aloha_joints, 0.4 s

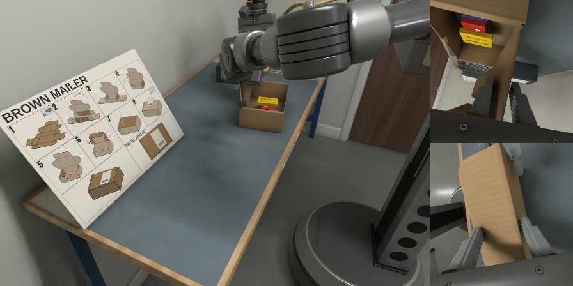R joints 104 -2 -105 74 -69 30 78, 523 46 211, -18 20 -96, 98 5 -17, 57. L joints 88 46 -110 101 -21 22 65, 537 134 157, 5 -81 -58, 100 6 1, 25. Torso joints 812. Base. Camera 339 984 566, 27 -75 -60, -94 -33 -1
[1.534, 0.810, -1.928, 1.768, -0.359, 0.388, 1.131, 0.23, 1.807, -0.042, -1.828, 1.287, -1.205, 0.518, 1.365, 0.52, 0.812, 0.000, 0.000, 0.000]

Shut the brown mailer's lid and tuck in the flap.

[1.544, 0.864, -1.921, 1.841, -0.372, 0.363, 1.143, 0.51, 1.803, -0.042, -1.831, 1.286, -1.202, 0.515, 1.363, 0.51, 0.812, 0.000, 0.000, 0.000]
